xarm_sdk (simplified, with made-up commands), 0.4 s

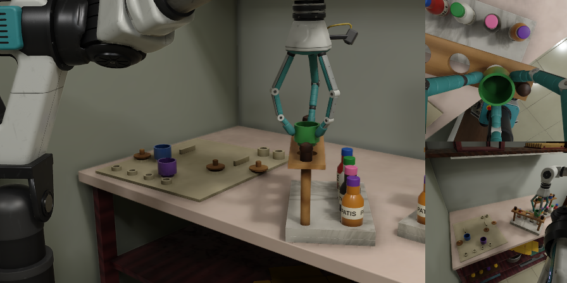R 165 -529 204, -1 0 -100, -96 27 1, 42, tips 0 -27 199, 24 14 199, -24 14 199. Base. Camera -901 -482 467, 96 12 -26, 12 -99 -3
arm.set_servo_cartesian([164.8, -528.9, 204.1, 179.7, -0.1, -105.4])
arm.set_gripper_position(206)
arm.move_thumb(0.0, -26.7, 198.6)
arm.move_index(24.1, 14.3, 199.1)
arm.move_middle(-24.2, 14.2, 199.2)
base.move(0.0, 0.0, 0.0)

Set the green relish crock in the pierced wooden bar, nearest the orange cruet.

arm.set_servo_cartesian([164.9, -528.6, 197.3, 179.8, -0.4, -106.0])
arm.set_gripper_position(134)
arm.move_thumb(0.0, -15.8, 195.9)
arm.move_index(8.9, 5.4, 194.4)
arm.move_middle(-9.2, 4.2, 194.2)
base.move(0.1, 0.0, 0.0)
